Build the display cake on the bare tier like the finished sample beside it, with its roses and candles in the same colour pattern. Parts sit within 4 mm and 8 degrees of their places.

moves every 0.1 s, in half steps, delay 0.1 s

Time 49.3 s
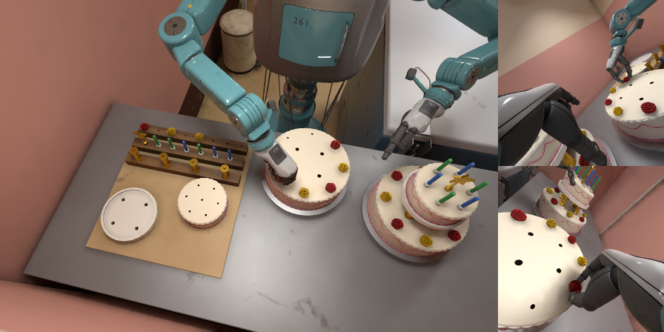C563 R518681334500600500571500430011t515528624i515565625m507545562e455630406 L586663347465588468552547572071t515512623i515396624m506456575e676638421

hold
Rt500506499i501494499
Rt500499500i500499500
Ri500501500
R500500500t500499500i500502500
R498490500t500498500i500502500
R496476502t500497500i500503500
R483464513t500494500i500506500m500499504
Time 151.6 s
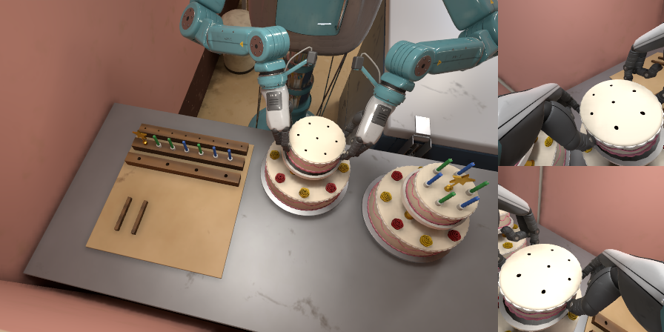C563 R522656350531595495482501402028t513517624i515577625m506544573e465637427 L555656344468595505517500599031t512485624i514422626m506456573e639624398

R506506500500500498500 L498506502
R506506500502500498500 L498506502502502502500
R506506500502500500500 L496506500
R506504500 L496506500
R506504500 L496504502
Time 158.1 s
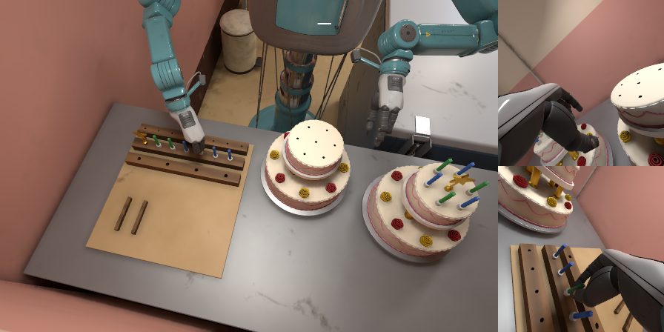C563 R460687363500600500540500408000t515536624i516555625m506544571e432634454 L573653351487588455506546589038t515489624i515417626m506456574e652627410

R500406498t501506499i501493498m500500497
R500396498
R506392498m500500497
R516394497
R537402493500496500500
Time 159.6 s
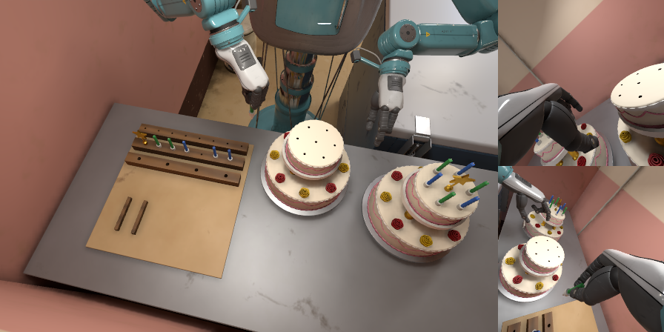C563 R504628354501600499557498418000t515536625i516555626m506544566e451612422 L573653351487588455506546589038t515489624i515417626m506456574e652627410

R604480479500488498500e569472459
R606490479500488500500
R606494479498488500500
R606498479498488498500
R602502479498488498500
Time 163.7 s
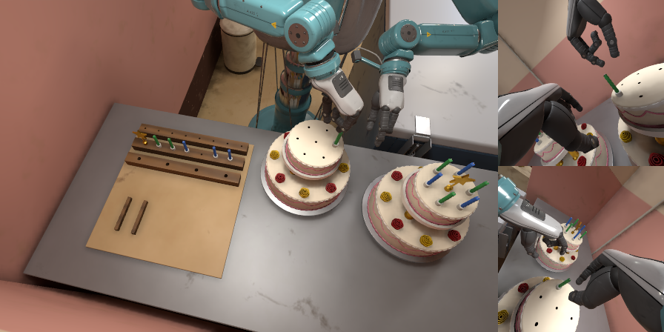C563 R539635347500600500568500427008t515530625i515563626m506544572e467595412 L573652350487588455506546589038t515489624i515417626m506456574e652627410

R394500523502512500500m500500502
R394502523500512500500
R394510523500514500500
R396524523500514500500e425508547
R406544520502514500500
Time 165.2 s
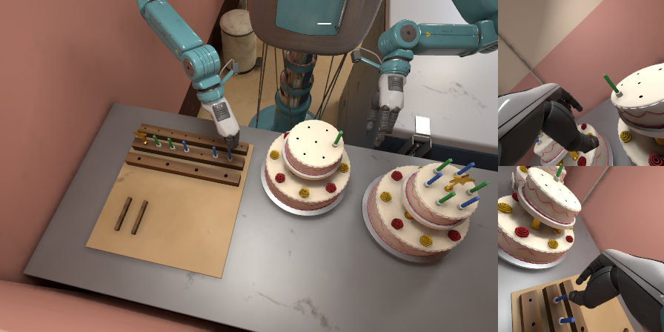C563 R483676359500600500540500409008t515530625i515563626m506543574e432615439 L573652350487588455506546588038t515489624i515417626m506456574e652627410

hold
hold
hold
R500512498
R500528496
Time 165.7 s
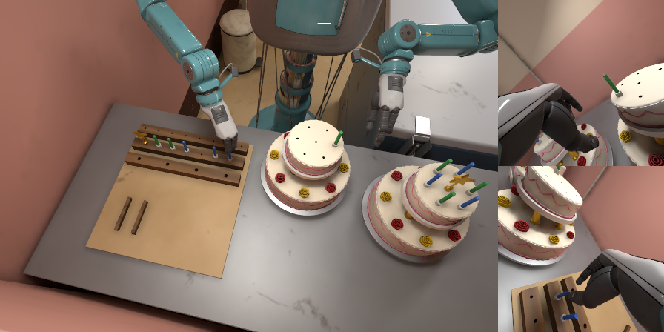C563 R483678359500600500540500408008t515530625i515563626m506543574e432615439 L573652351487588455506546589038t515489624i515417626m506456574e652627410

R500548498
R500558500
R498550500
R500532500
R500514500
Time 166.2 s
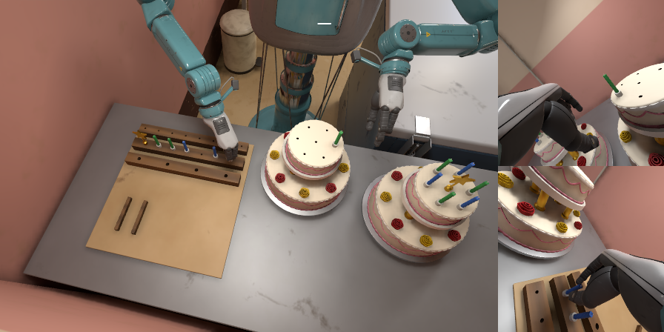C563 R483690358500600500540500408008t515530625i515563626m506543574e435621438 L573653350487588455506546589038t515489624i515417626m506456574e652627410

hold
hold
R498502500t500504500i500496500
Rt500507500i501494500
Ri501494500
Rt500506500i501494500
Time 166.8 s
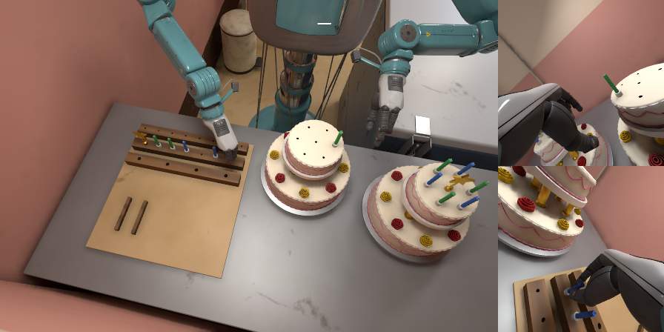C563 R483691358500600500540500408000t515536625i516558626m506543574e435622439 L573652350487588455506546589038t515489624i515417626m506456574e652627410

Rt500506500i501494500
Rt500504498i500496498m500500499
Rt501507497i501493497m500500497
R500500500
R500488500t501510498i502491498m500500497
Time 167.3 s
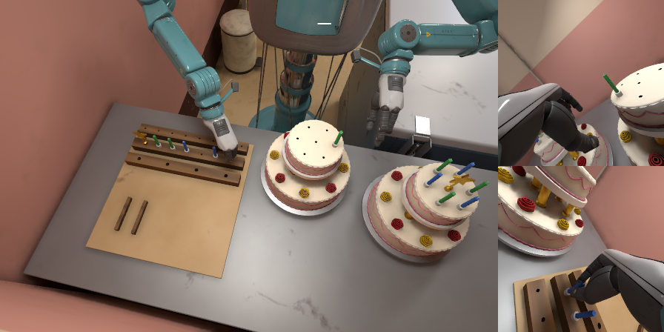C563 R482691358500600500540500408000t515537625i516556626m506544572e435622439 L573653350487588455506546589038t515489624i515417626m506456574e652627410

R500472500i501491498m500500497
R500448500
R500426500m500500497e482460499
R500406498
R500396498m500500497
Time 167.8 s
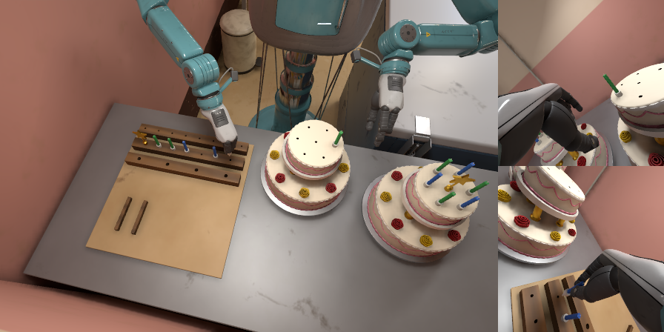C563 R482675358500600500540500408000t515538625i516556626m506544568e432614439 L573653350487588455506546589038t515489624i515417626m506456574e652628410

R506390500
R512392501500498500500
R526396498500494500500
R540400497500490500500e512452477
R558408498500488500500
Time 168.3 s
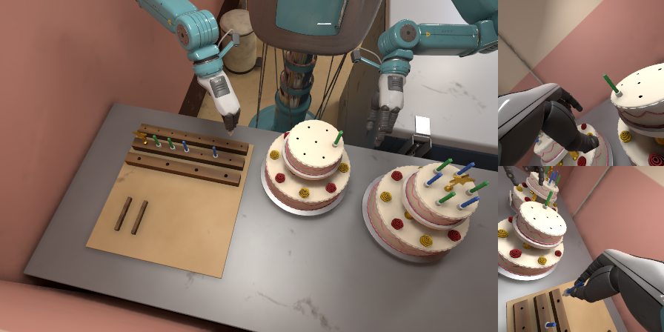C563 R488647358500600500543500410000t515538625i516556626m506544566e431602436 L573652350487588455506546588038t515489624i515417626m506456574e652628410

R568416499500486500500
R576424497500484500500
R582430496500482500500
R592444496500482498500
R600456497500484498500e559472456
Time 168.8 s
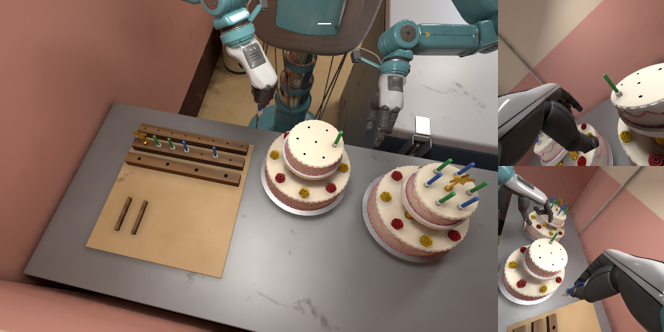C563 R509628357500600500556499417000t515538625i516556626m506544566e442594425 L573653350487588455506546589038t515489624i515417626m506456574e652628410

R605474495500484500500e567476457
R607486495500484500500
R609494496500484498500
R604500497498484498500
R588514498498486500500
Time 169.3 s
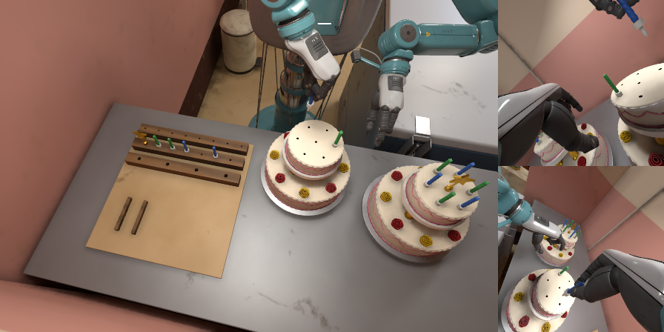C563 R537624356501600500568500427000t515538625i516556626m506544566e462590414 L573653350487588455506546589038t515489624i515417626m506456574e652627410

R566532499498490500500
R538554499
R516568499500498498500e506532498
R502560500
R498538500
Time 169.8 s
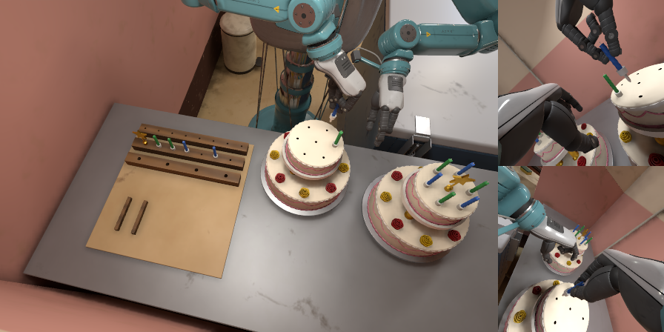C563 R547637356501600500571499430000t515538625i516556626m506544566e468596412 L573652350487588455506546589038t515489624i515417626m506456574e652627410

R500518500
hold
hold
hold
R496504500498500498500
R494508500496500496500
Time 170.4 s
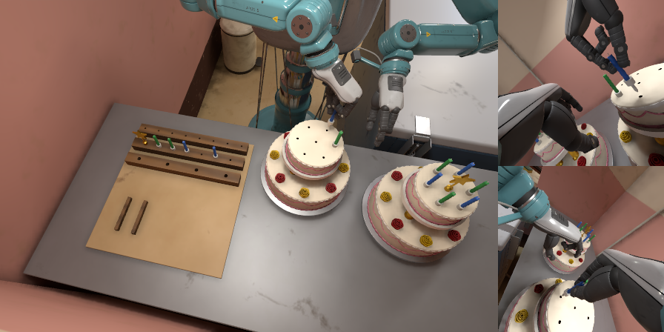C563 R547639356501600500571499430000t515538625i516556626m506544566e468598412 L573653350487588455506546589038t515489624i515417626m506456574e652627410

R494512500498500496500
R498514500500500496500
R500518500
R500520500
R500520500
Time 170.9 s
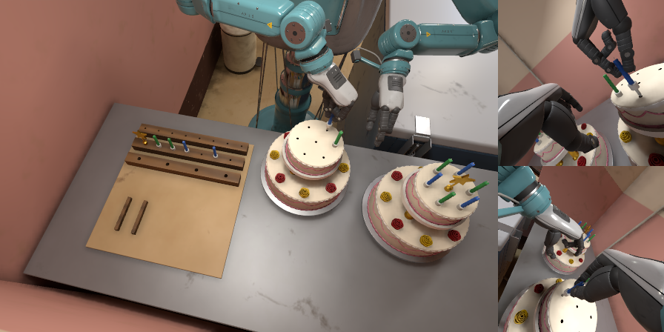C563 R546643356505600499571496430000t515538625i516556626m506544566e466602413 L573653350487588455506546589038t515489624i515417626m506456574e652627410

R500520500
R500520500
R500518500
R500512500
hold
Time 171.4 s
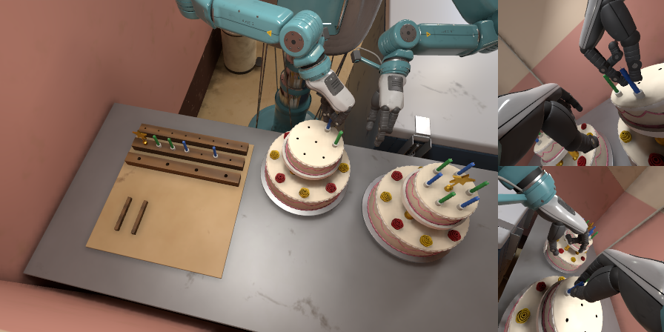C563 R546647356505600498571495430000t515538625i516556626m506544566e466604413 L573652351487588455506546589038t515489624i515417626m506456574e652627410

R498506500
hold
Rt500506498i501492498
Rt500502499i500497499
Rt500499500i500501500
Rt500499500
R500502500t500498500i500502500
R500488500t500497500i500502500
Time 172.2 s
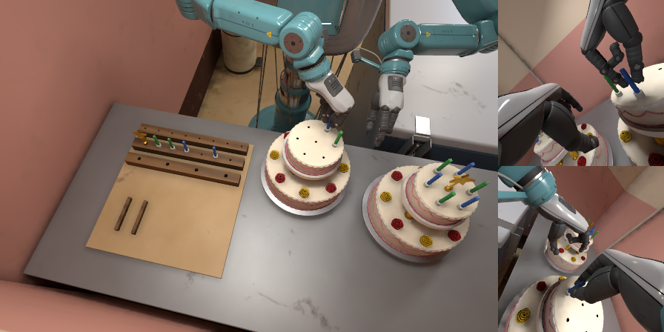C563 R546648356504600499571496430000t515537625i516558627m506544566e466604413 L573653350487588455506546589038t515489624i515417626m506456574e652627410

R498472500t500495500i499505499m500500501
R492450499t500494500i499506499m500499503
R482436501t500496499i499504499m500498504
R454448505500504500500m500498504e463468509
R425472509500508502500m500500502e436480524
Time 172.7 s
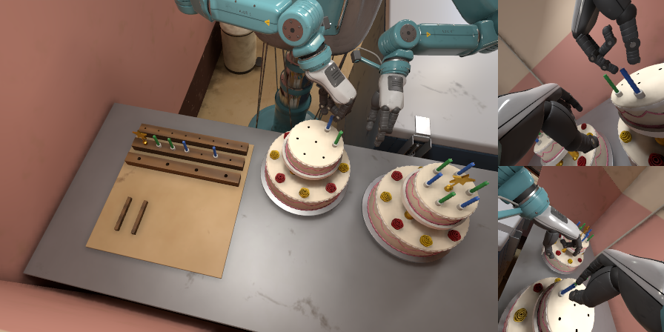C563 R543637356504600498571496430007t515531625i515563626m506542569e462598414 L573652350487588455506546589038t515489624i515417626m506456574e652627410

R403490511500510502500m500500502e421494535
R393498513502510500500e419502542
R389502514502510500500m500500502e420504549
R389506514502510502500i500499500m500501502e426502551
R391514512502510502500
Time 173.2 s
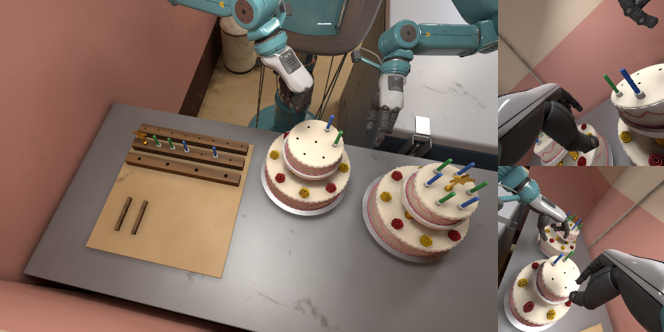C563 R516635359504600498564496424007t515530624i515564626m506542572e441597426 L573652350487588455506546588038t515489624i515417626m506456574e652627410

R393524511502510502500
R395536511502510502500m500501501
R399546513502510502500
R403554511502510500500
R407560510500510502500
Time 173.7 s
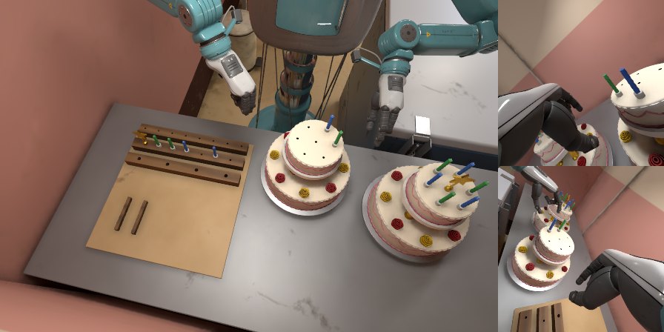C563 R488644363502600499557498418008t515530624i515563626m507543574e427603440 L573652351487588455506546589038t515489624i515417626m506456574e652628410

R407562510500510502500e468516552
R407562512502510502500e475512544
R407562512502510502500e479514543
R409564512500510500500e483518537
R407562510500512500500
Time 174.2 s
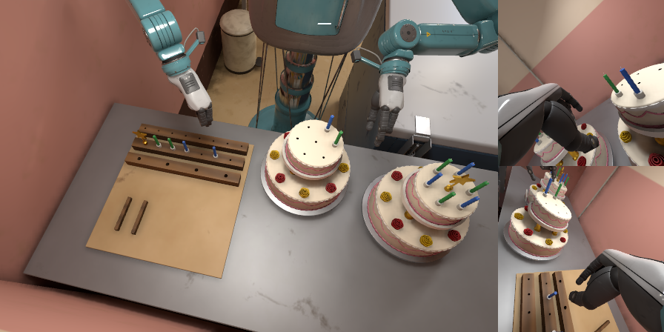C563 R463660366501600500549499413008t515530624i515563626m507543574e421607453 L573652351487588455506546588038t515489624i515417626m506456574e652627410

R407562510500512502500
R413556510500510502500
R425550509502508502500
R445538506502506502500
R466524504
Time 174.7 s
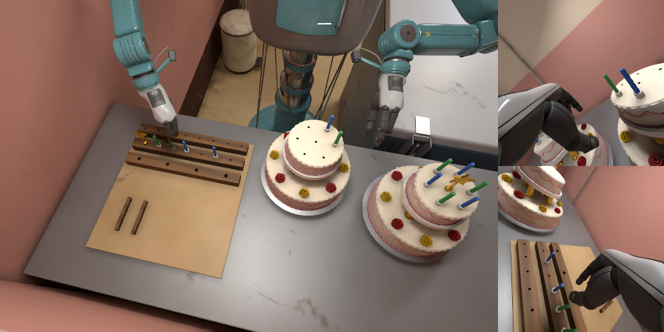C563 R441675368500600501541500409008t515530624i515563626m507543574e419611458 L573652351487588455506546589038t515489624i515417626m506456574e652628410

R484510501500502500500
hold
R500500500
hold
R500502500
R500512498
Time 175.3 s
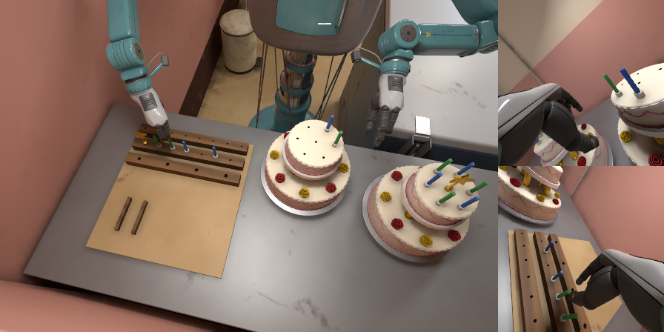C563 R438677369500600501540500408008t515530624i515563626m507543574e419612459 L573652350487588455506546589038t515489624i515417626m506456574e652628410

R500528498498500502500
R500548498
R500560500
R500550500
R500532500
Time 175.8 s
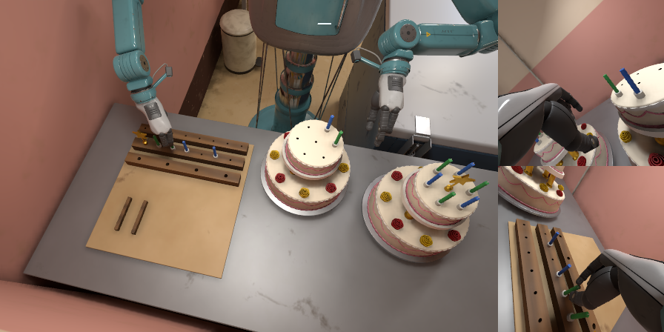C563 R438689368499600500540500408008t515530624i515563626m507543574e422617457 L573653350487588455506546589038t515489624i515417626m506456574e652628410

R500514500
hold
R500500500
hold
Rt500502500i500497500
Rt501505500i501495500
R500500498i501494500
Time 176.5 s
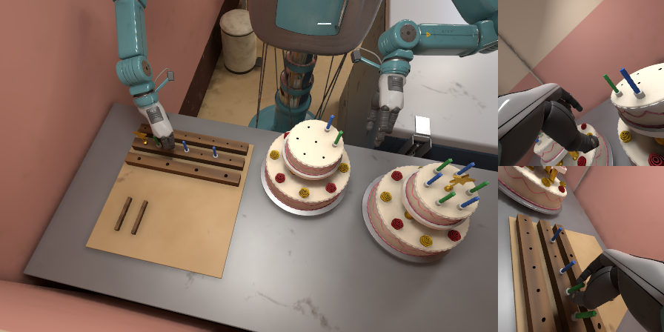C563 R438691368499600500540500408005t515532624i515560626m507543574e422618457 L573652350487588455506546589038t515489624i515417626m506456574e652628410

Rt500504500i501494500
Rt500504500i501494500
Rt500504500i501494500
Rt500502499i500496498
Rt501505498i501494497m500500497
